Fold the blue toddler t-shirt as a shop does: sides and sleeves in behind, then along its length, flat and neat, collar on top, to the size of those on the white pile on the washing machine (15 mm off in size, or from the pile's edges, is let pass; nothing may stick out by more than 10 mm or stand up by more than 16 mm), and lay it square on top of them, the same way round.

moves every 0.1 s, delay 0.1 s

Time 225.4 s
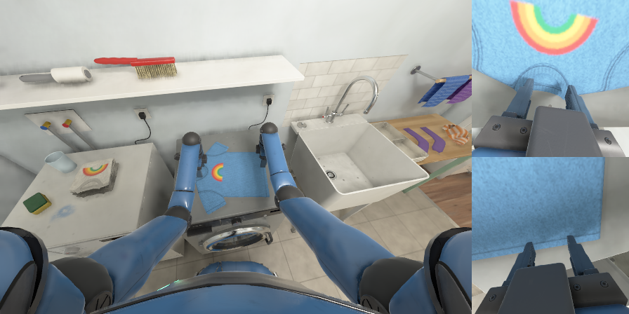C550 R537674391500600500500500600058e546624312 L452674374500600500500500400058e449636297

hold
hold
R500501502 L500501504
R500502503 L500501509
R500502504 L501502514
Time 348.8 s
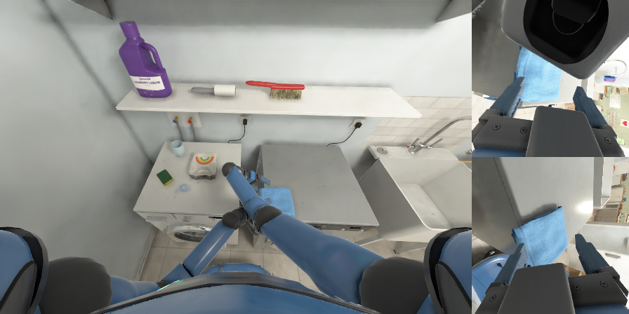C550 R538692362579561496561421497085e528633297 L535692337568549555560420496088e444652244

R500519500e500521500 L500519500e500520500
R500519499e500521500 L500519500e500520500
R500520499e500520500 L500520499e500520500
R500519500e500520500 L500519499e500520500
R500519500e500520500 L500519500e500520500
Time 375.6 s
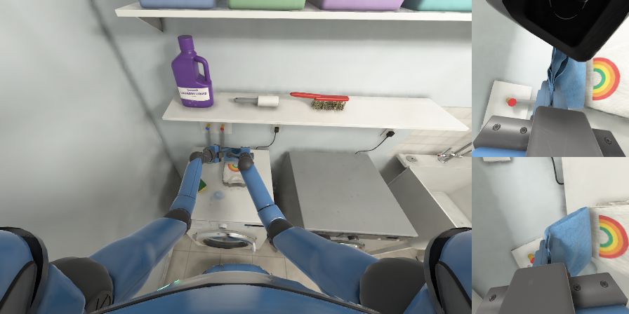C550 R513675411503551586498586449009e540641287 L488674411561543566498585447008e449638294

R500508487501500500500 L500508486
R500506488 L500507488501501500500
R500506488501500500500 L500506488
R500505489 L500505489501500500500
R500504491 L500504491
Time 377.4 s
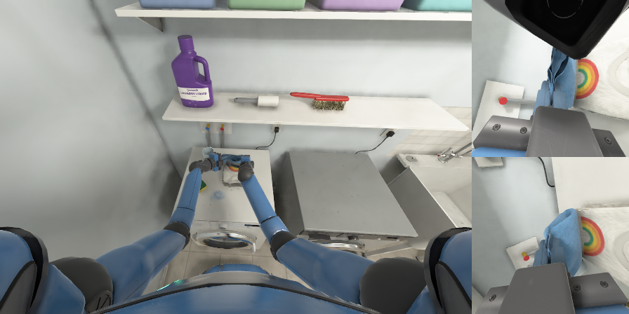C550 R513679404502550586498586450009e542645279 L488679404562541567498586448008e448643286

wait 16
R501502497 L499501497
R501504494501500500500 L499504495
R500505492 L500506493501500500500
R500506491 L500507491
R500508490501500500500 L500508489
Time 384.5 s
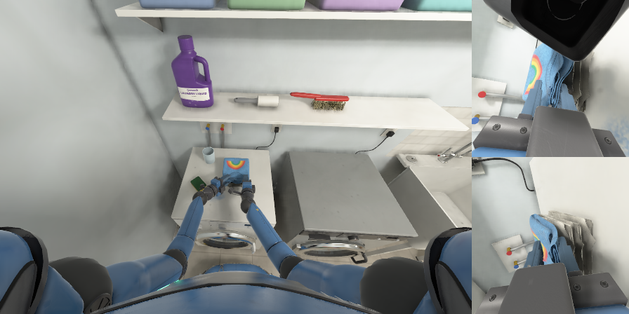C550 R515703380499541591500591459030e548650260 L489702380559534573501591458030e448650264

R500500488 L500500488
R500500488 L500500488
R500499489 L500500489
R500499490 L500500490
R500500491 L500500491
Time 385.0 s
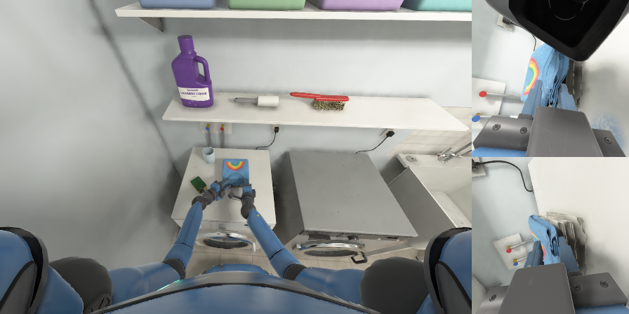C550 R515703374499541591500591459030e551651255 L489702373559534573501591458030e448651257

R500500492 L500499492
R500500493 L500500493
R500500495 L500499495
R500500497 L500499497
hold
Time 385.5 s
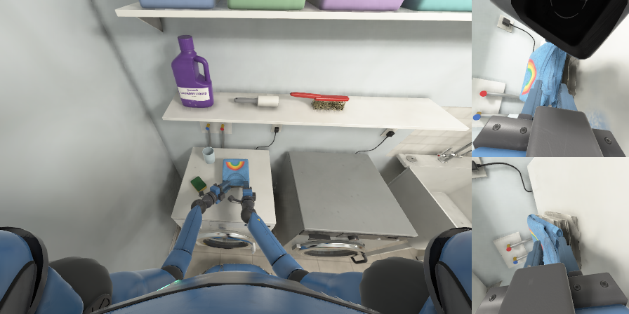C550 R515703371499541591500591459030e552651252 L489702370559534573501591458030e447651254

hold
hold
R500496501499500500496 L500498500500500500496
R500493501498499500492 L500495500499500500492
R499492500497499500500 L499493499497500500500
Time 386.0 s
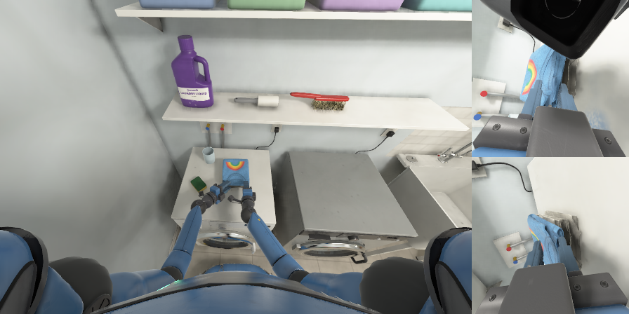C550 R515701371499542591500591458030e552651252 L489701370559535573501590457030e447651253

R499492500496500500488 L499491500496500500487
R499490500496500500500 L499490501496500500500
R499489501496500500495 L499489501496500500496
R499490502495500500500 L499489502495500500500
R499490503495500500496 L499489504495500500496
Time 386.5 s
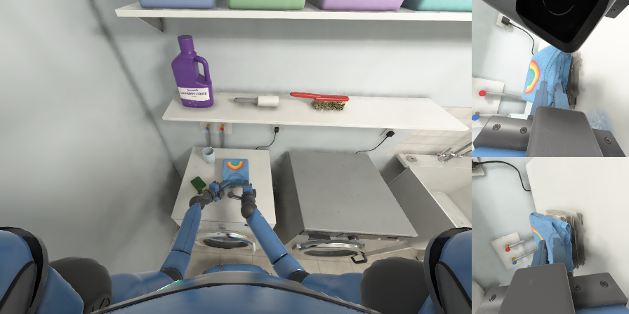C550 R514696372499549587500587451013e552651252 L489696371559540570501586450013e447651253

R498489509494500500500 L498488510494499500500
R498488516493500500500 L499489516493500500500
R499489522493500500500 L499490522493500500500
R499491526494500500492 L499491526494500500492
R499494525494500500500 L499494525494500500500
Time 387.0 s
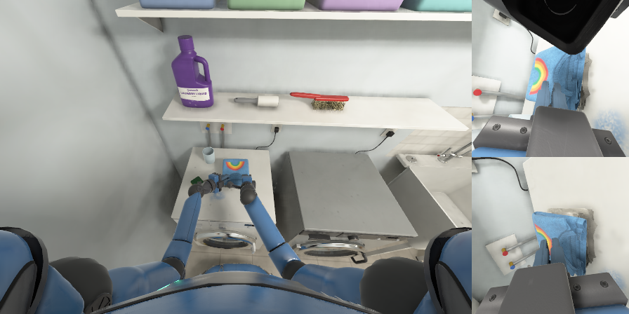C550 R513690382499560580500580440000e548650261 L488690382559549565501579439000e448650263

R499498523494500500500 L499497523494500500500
R500499521495500500500 L499499521495500500500
R500500519495500500500 L499500519495500501500
R499501517495500500500 L500501518495500501500
R499501517496500500500 L500502517496500500500
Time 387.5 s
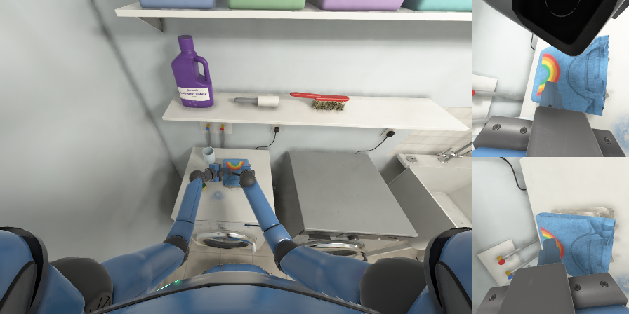C550 R512691393499568574500574432000e543647275 L488690393559555559501573431000e449646278

R500503515497500500500 L499503515497500500500
R500503513497500500500 L499503513497500500500
R500503511 L500503511
R500503509498500500500 L500503509499500500500
L500501505499500500500
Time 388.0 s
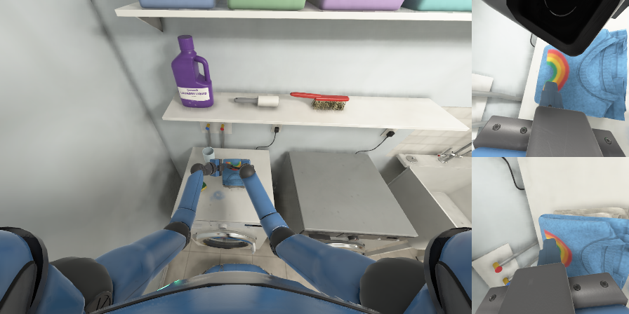C550 R512693400499571570500570429000e541643283 L487692399559557557501570429000e449642287

R500499501 L500500501
hold
hold
R500503500 L500502501
R499508501501501499500 L500506502
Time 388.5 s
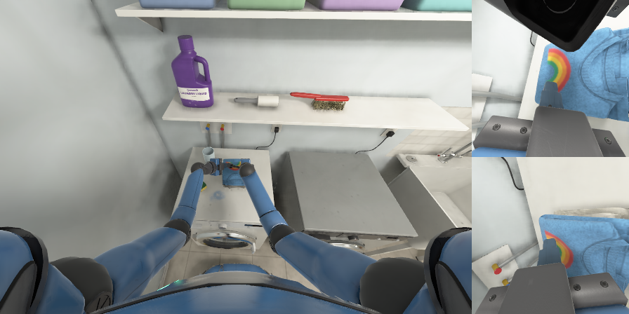C550 R512693400499571570500570429000e541643284 L487692400559558557501570428000e449642288

R499511503 L500510503
R499513504500500500500 L499513504
R500514504 L499514504
R500513504 L499513504
R500510503 L499511503
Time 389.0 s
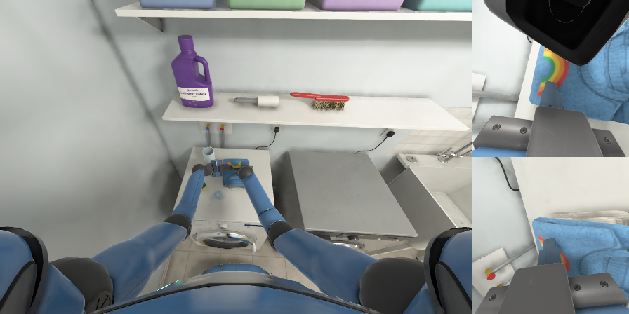C550 R512700402500571571500571429000e540641287 L487699401559558557501570428000e449639293

R500508502 L499508502
hold
hold
hold
hold
hold
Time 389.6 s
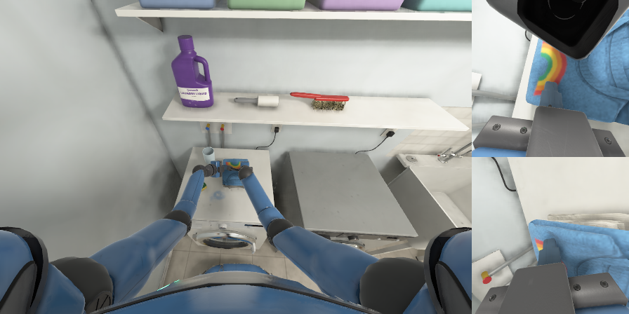C550 R512702403499571571500571429000e539640289 L487701402559558557501570428000e449638295

R500501500 L500501500
R500502500
hold
R500501499 L500500500
R500502499 L500501500
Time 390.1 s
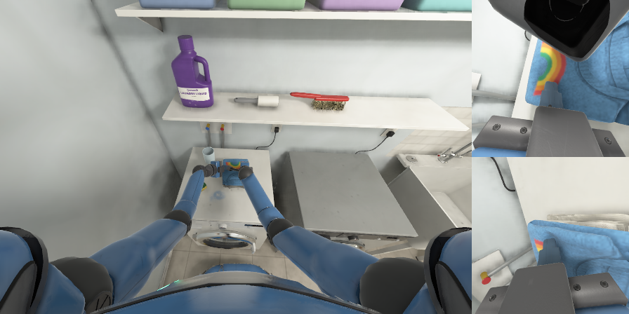C550 R512703403499571571500571429000e539640289 L487702402559558557501570428000e449638295

hold
L500502500
hold
R500500500 L500501500
R500501500
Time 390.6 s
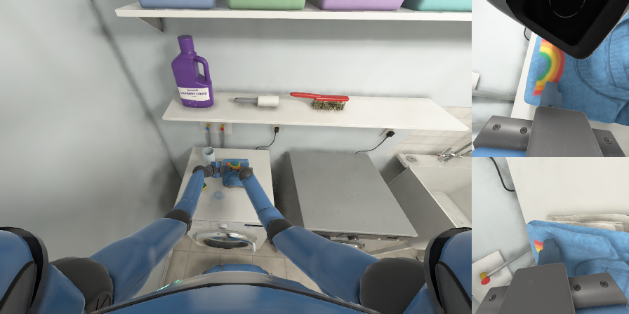C550 R512703402499571571500571429000e539640289 L487703402559558557501570428000e449637295

hold
L500500500
L500501500
hold
R500501500
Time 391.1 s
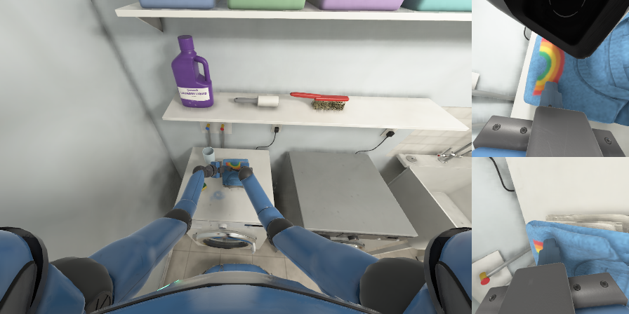C550 R512704402499571571500571429000e539640289 L487703402559558557501570428000e449637296

hold
L500501499
hold
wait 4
R500501500
L500501500
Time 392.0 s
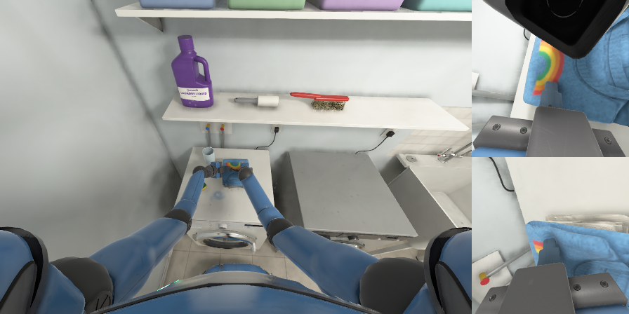C550 R512704402499571571500571429000e539640289 L487703402559558557501570428000e449637296

hold
hold
R500501501 L500500501
hold
R501501502 L501501502
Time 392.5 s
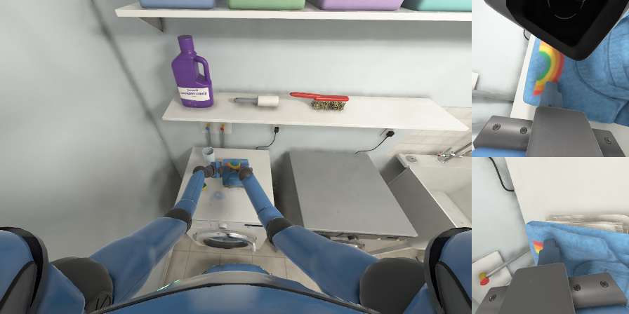C550 R512704403499571571500571429000e539640290 L487703403559558557501570428000e449637296

R501501503 L501501503
R501501505 L501500504
R501501505 L501501505
R501501505 L501500505
R501501505 L501500505
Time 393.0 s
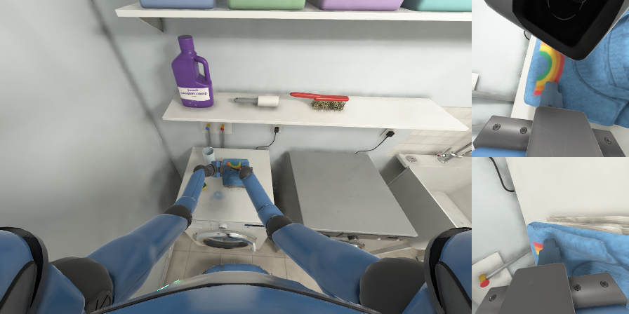C550 R512705405499571571500571429000e539639292 L487704405559558557501570428000e449635299

R501501504 L501501504
R500501503 L501501503
hold
hold
hold
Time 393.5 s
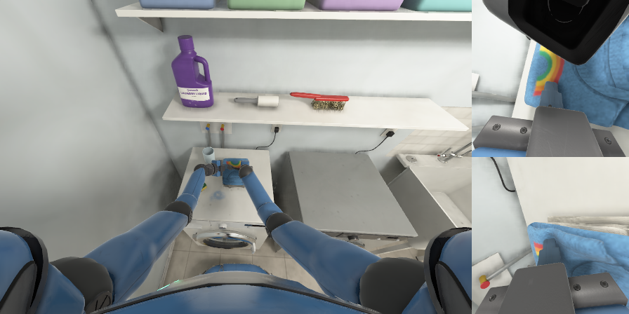C550 R512705406499571571500571429000e538638293 L487704406559558557501570428000e449634301

hold
R500498500 L500497500
R500494500 L500494500
R500492500 L500492500
R500491499 L500490500
R500491498 L500490499
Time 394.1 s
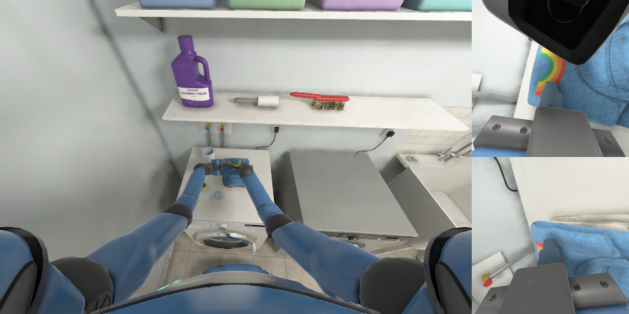C550 R513702406500571571500571429000e539639291 L487700405559558557501570428000e449635298

R500490498 L500491497
R501491497502500500500 L500492496501499501500
R501492495503500500510 L499493495502498502510
R501493490503500500507 L499494490504497502507
R502492485504500500510 L498494484505497502510
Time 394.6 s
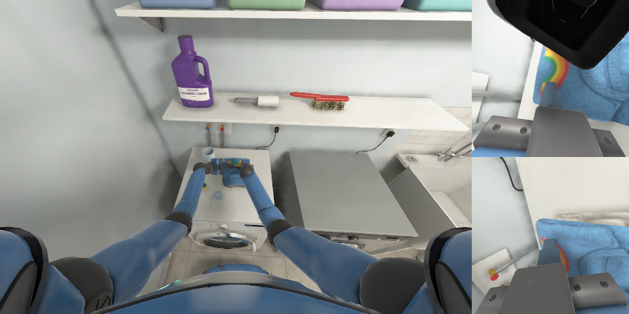C550 R513697402499568573500573432003e540642286 L487696401555557561501572431000e450640290

R503493478505500500500 L496494477505497502500
R503493475505500500507 L496493474505497503515
R503494473505500500500 L496495471506497503500
R503495473505500500506 L496496471506497503521
R503497475505500499500 L497498474505496503500
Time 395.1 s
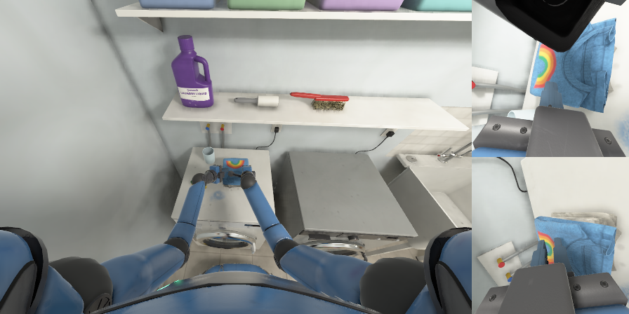C550 R515694390499561579500579439021e545648270 L485694388549554569500579438006e449649270

R502499478505500500506 L498499477505496502521
R500501479505500500500 L498500478505497502500
R500501479505500500506 L499501479505497502507
R500502480504500500500 L500502480505497502500
R499503481504500500504 L501504481504497502503
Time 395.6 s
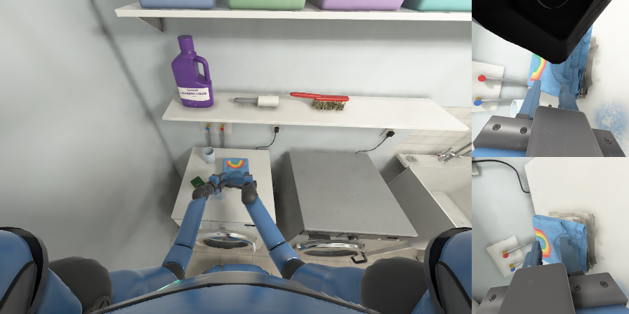C550 R515694378499554584500584446033e550651257 L484694376542549576501584446034e448651253

R499504484505500500500 L501505484504497502500
R500505487504500500500 L501505488504497502500
R500507491504500500500 L500506491504498501500
R501509495504500500500 L500509494504499500500
R500512496503500500500 L500512497503499500500
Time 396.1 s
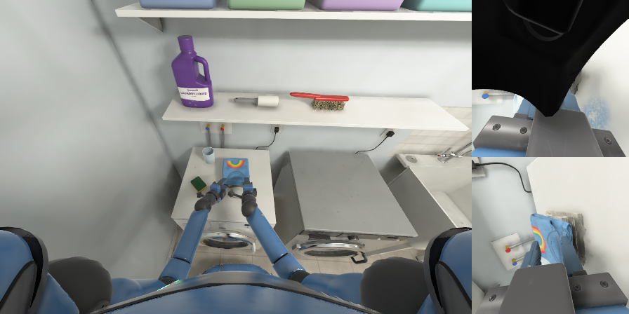C550 R515698371499547588500588453037e553651251 L485698370537544582501588453037e446651246

R500515497502500500500 L500514498502500500500
R500514498502500500500 L500514498502500500500
R500511499502500500500 L500512499503500500500
R500509500 L500509500
R500508502 L499507502
